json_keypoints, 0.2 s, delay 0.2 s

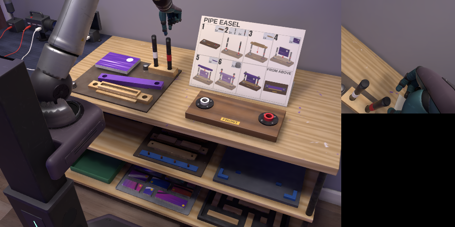R 685 -63 231, 0 0 -100, 100 7 0, 22, tips 15 21 124, 15 73 125, 6 43 74, -10 40 66, -22 39 60. Base. Camera -499 -653 847, 69 35 -63, 42 -91 -4
{"arm": {"points": [685.0, -63.2, 350.9, 663.7, -64.3, 230.9, 705.7, -61.1, 230.8], "thumb": [15.1, 20.9, 124.0], "index": [15.5, 72.8, 125.0], "middle": [6.0, 43.2, 74.4], "ring": [-10.1, 40.4, 65.9], "little": [-21.7, 38.9, 60.0]}, "base": [0.0, 0.0, 0.000]}

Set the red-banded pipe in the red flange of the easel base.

{"arm": {"points": [685.8, -62.5, 340.8, 664.7, -63.8, 220.8, 706.8, -60.7, 220.8], "thumb": [15.2, 20.8, 124.0], "index": [15.4, 73.2, 125.0], "middle": [5.9, 43.4, 74.0], "ring": [-10.2, 40.0, 66.2], "little": [-21.2, 38.8, 59.5]}}
